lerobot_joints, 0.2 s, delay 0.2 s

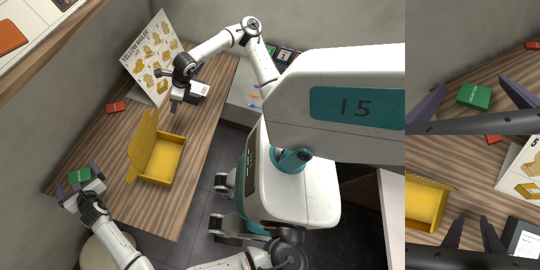R joints 123 57 -114 113 -80 81 50, 455 -269 142, 17 1 -98, 4 -100 0, 36. L joints 80 26 -97 57 -76 15 -17, 774 84 65, 71 -52 -47, -59 -80 0, 124. Torso joints 339. Base. Camera 309 239 874, 0 -47 -88, -98 -16 9
{"right_j1.pos": 122.7, "right_j2.pos": 57.4, "right_j3.pos": -114.1, "right_j4.pos": 112.8, "right_j5.pos": -80.4, "right_j6.pos": 80.9, "right_j7.pos": 49.9, "right_grip.pos": 28, "left_j1.pos": 80.0, "left_j2.pos": 25.6, "left_j3.pos": -96.5, "left_j4.pos": 56.9, "left_j5.pos": -76.4, "left_j6.pos": 14.7, "left_j7.pos": -17.0, "left_grip.pos": 97, "t1.pos": 339.1, "forward.pos": 0.0, "left.pos": 0.0, "turn_left.pos": 0.0}

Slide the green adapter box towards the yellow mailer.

{"right_j1.pos": 122.7, "right_j2.pos": 57.4, "right_j3.pos": -114.1, "right_j4.pos": 112.8, "right_j5.pos": -80.4, "right_j6.pos": 80.9, "right_j7.pos": 49.8, "right_grip.pos": 28, "left_j1.pos": 75.5, "left_j2.pos": 24.2, "left_j3.pos": -93.1, "left_j4.pos": 53.9, "left_j5.pos": -74.9, "left_j6.pos": 13.9, "left_j7.pos": -22.8, "left_grip.pos": 97, "t1.pos": 339.1, "forward.pos": -0.2, "left.pos": 0.0, "turn_left.pos": 0.0}
